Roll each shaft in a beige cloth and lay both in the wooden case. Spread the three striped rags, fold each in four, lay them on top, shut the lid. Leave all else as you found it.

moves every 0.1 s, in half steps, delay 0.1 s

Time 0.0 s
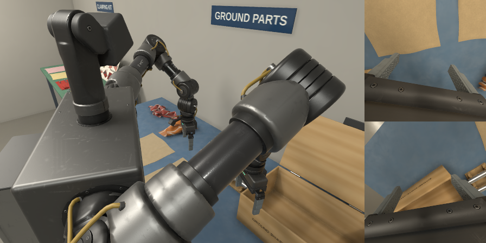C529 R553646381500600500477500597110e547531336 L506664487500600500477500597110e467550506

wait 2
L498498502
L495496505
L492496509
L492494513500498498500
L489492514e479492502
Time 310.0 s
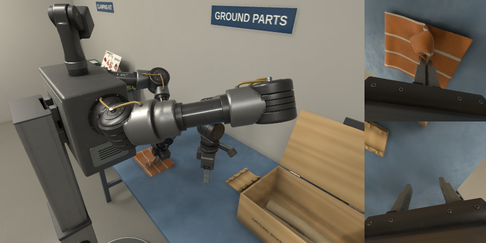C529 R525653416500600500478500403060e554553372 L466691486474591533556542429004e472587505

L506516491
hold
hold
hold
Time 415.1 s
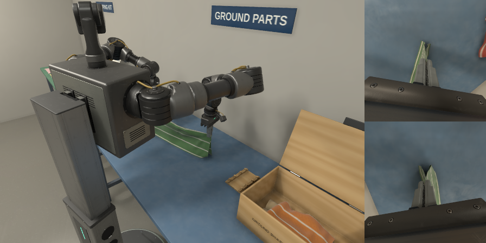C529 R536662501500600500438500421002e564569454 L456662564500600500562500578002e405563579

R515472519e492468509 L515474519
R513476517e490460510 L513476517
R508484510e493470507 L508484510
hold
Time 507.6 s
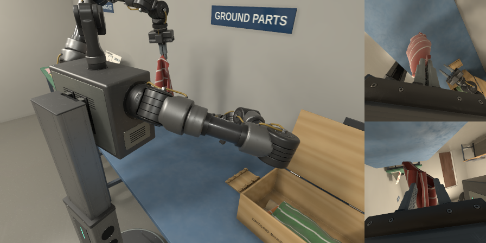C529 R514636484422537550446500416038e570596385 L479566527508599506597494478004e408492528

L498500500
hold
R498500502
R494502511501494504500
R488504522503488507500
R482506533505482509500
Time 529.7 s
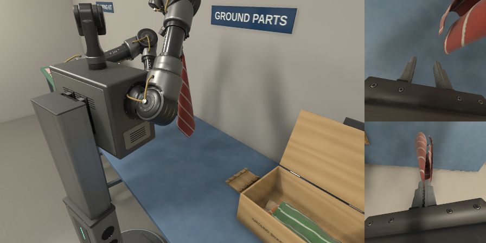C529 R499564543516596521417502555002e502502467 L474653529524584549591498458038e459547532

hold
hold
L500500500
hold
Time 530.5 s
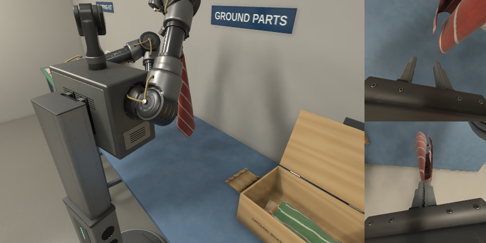C529 R499564543516596521417502555002e501502467 L476653527527581552589500453038e462550528

hold
hold
hold
hold
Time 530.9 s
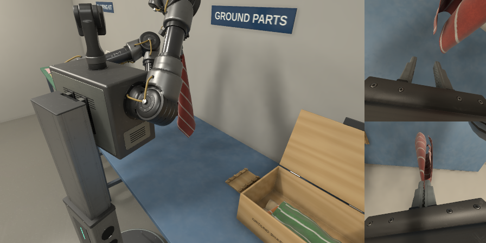C529 R499564543516596521417502555002e501502467 L476653527527581552589500454038e462550528

hold
hold
hold
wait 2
L508502512502496498497
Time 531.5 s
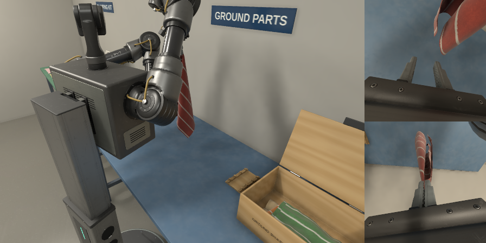C529 R499564543516596521417502555002e501502467 L476653527527581552589500454038e462550528

L516504523504494499495
L523504532507492497500
L524504535507494497500
L523506532507494497500
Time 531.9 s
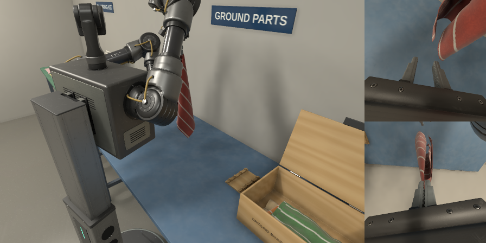C529 R499564543516596521417502555002e501502467 L479654532526579556590500457033e462551529

L521506532507494497500
L515506527
L514506525
L510508522
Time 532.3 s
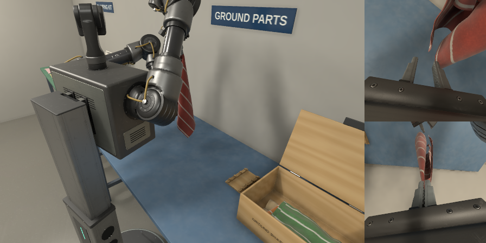C529 R499564543516596521417502555002e501502467 L483655538525577559592501460033e461553531

L510508524
L510508524
L510508522
R500500500 L510508522
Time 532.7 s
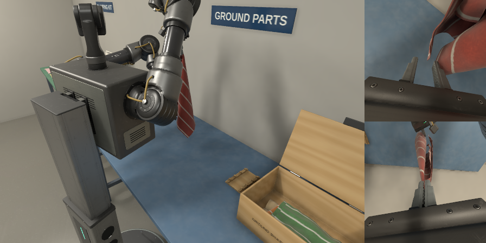C529 R499564543516596521417502555002e501502467 L485657543525577559592501460033e459554535

L510508522
L510508522
L509508520
L505504515
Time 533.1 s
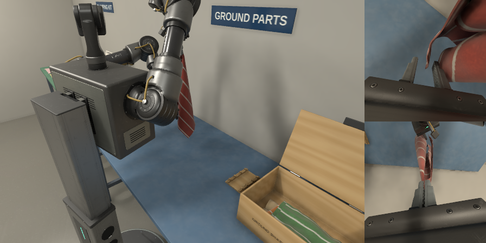C529 R499564543516596521417502555002e501502467 L487659547525577559592500460033e458556538

hold
hold
hold
hold
hold
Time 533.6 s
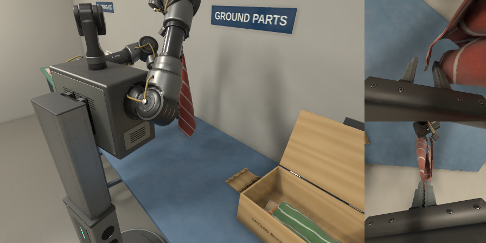C529 R499564543516596521417502555002e501502467 L488659549525577559592500460033e457556540

L498500498
L499500496
hold
hold
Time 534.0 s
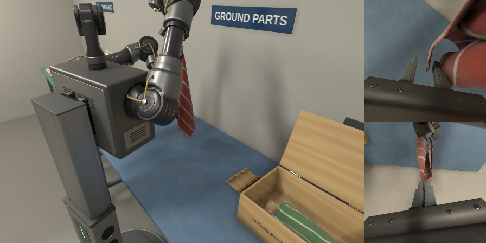C529 R499564543516596521417502555002e501502467 L488659548526577559592500460033e457556540

L500500500
hold
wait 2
L500500500500500500467
hold
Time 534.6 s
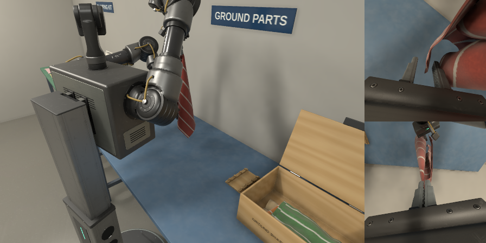C529 R499564543516596521417502555002e501502467 L488659548525577559592500460033e457556539

hold
hold
hold
hold
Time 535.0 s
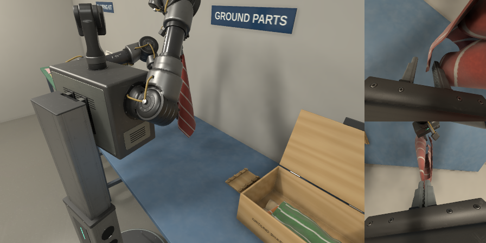C529 R499564543516596521417502555002e501502467 L488659548525577559592500460032e457556540

hold
hold
hold
hold
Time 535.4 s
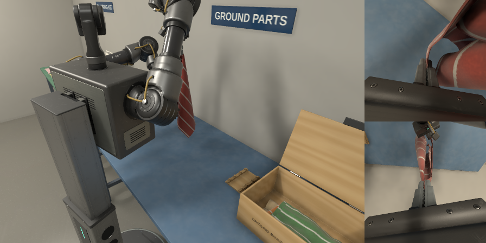C529 R499564543516596521417502555002e501502467 L488659548525577559592500460002e457556540

hold
hold
hold
hold
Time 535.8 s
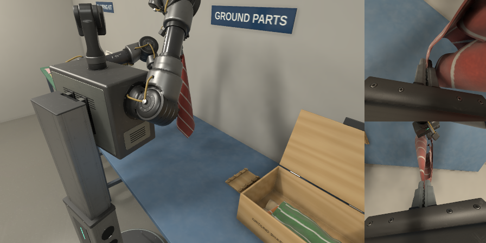C529 R499564543516596521417502555002e501502467 L488659548525577559592500460002e457556540

hold
hold
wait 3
R500498500498494500500 L500496500500506500500
R500498500498488498500 L500494500500514500500e486498520
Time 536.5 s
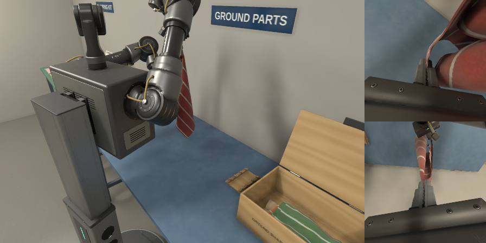C529 R499564543516596521417502555002e501502467 L488659548525577559592500460002e457556540

R498500498496484497500 L498494500498520500500e475504536
R499500496496484497500 L494494499498522500500
R499500494494482497500 L490492500498524502500
R500500488494480497500 L486490500498526502500
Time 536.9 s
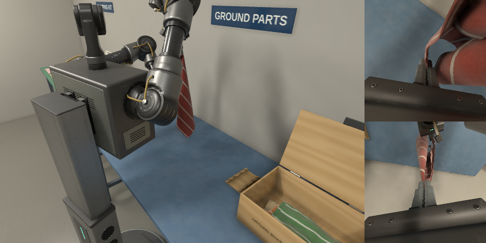C529 R499564543515597520412504547002e501502467 L487658548532577555587500450002e453556545

R501500482494480499500 L482490499495526503500
R500498478494480499500 L476490498493528505500e438498564
R500498476492478499500 L471490501491528506500e419508579
R498500475492476501500 L465490502490528508500e411510580
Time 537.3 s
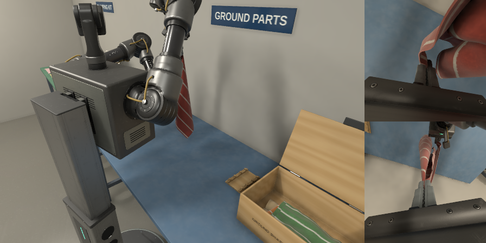C529 R499564540514597519406507535002e503500465 L484656548539579547576501435002e445554554

R497502471490476500500 L461488501490530508500e411498567
R498502467489476502500 L460486499490530510500
R501502460489476502500 L458482497490532512500
R503502458491476503500 L456480496487532514500
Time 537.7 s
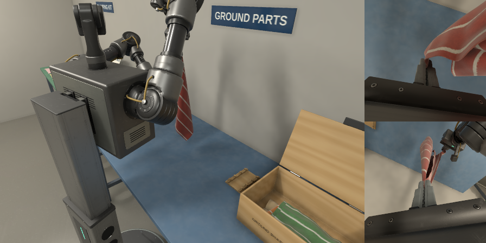C529 R499564535511598515402509518002e505498461 L477654548542584534562500422002e428554567

R501506458491476503500e517488473 L454480496487532514500
R500506457489474504500 L452478497487532514500
R498508455487474506500 L448476497489532516500
R500510453489474506500 L448474495489534518500
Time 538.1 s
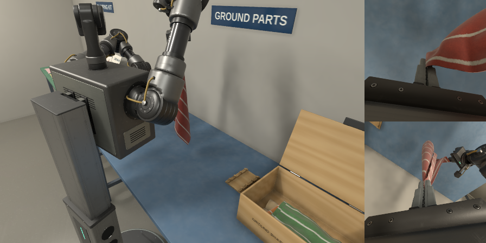C529 R499565526507599510400507501002e509496456 L468650548539590518544499410002e409551576

R501514449489474506500 L448474493488534520500
R504514446491472506500 L449472491488534520500
R502516445491474506500 L449470491488534520500
R501518447488474508500 L449470491488534522500e465464494
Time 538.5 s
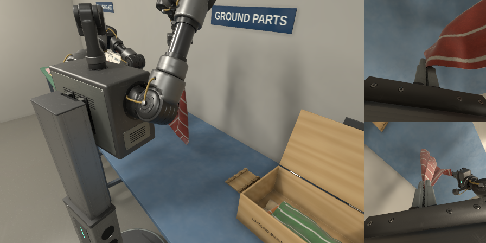C529 R499568517502600503402502483002e515496451 L457645546530595503522496403002e396547578

R499522447488474508500 L449470489490534523500
R499526447490474508500 L451468487490534523500
R502528445490474510500 L452468485490532523500
R502530443490474510500e537510476 L454468486492532523500
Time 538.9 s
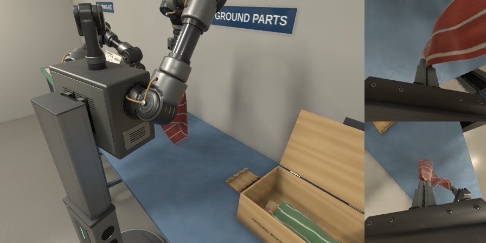C529 R499572506497600497406496465002e522497446 L447638544515598490500490400002e389540577

R502532445490474510500e534510478 L458468484494532521500
R500536445492476511500e538514478 L458468482494534521500
R499538447492476511500 L461468479492532521500
R501540447492476511500 L463470477492532521500
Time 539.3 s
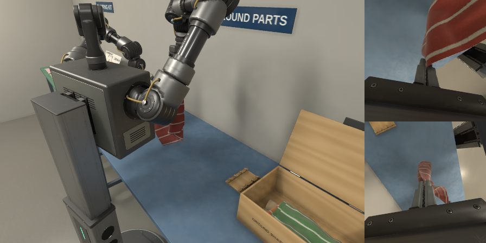C529 R499579495491599489414487450002e530499441 L438632541498599484480484403002e389533574

R501542447492478513500 L469470478495532519500
R501544447492480513500 L470472476495532519500
R501546449494480513500 L474474475495530517500
R501546451494480511500 L476476473495528515500
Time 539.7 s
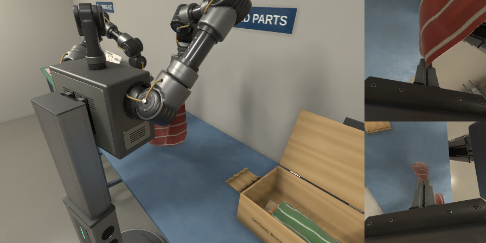C529 R499587485485597482424477439002e538504438 L431626537481597482462476411002e394528570

R500546453494480511500 L478478474497528516500
R500546455494482511500 L480478474498528514500e537472474
R500546457496484511500 L483480473498526514500e535474474
R501546460496486509500e525526496 L485482473496522511500e533480475
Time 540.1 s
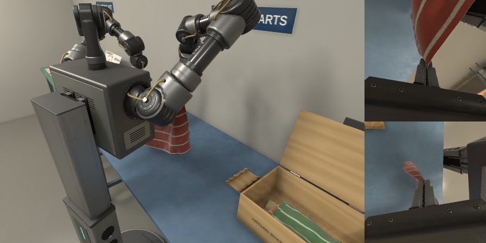C529 R499596475481595476435469430002e546510437 L427621532468594485448469420002e400523566

R501544462495490507500 L486484473498516512500
R500542465493496507500 L490486476500508512500
R497540469493498505500 L490490478502504513500
R499538471495500505500 L491490480500504512500
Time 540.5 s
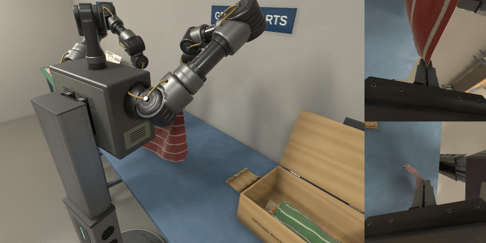C529 R499605468477593472442463427002e551516437 L424618526459590488442464427002e407519561

R501534474495500503500 L493492481500504512500
R500530476495500503500 L495492483500504510500
R501524482495500503500 L497494485499504508500
R500518486 L494496491499502506500
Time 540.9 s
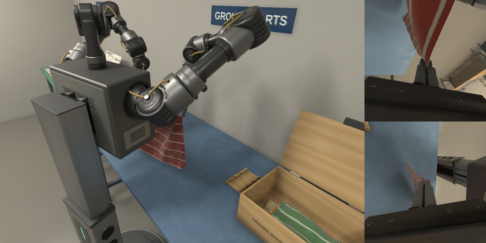C529 R499612462475591468443459429002e554521438 L423616522451587490443460428002e412518558

R500512490 L495498495
R499508494 L494498497500500502500
hold
R498502498500500502500 L498500500
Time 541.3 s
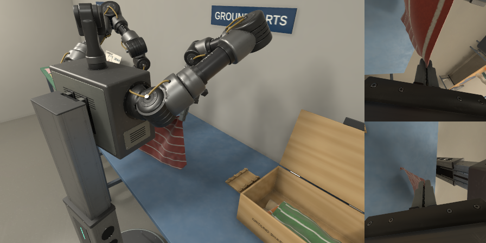C529 R499615460474591467443458429002e556524438 L422616521449585490444458428002e414518558

R500500500
hold
hold
hold
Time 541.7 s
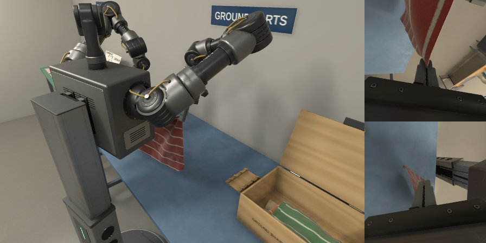C529 R499616460473590467444457429002e557524438 L422616521449585490444458429002e413518558

hold
hold
hold
hold
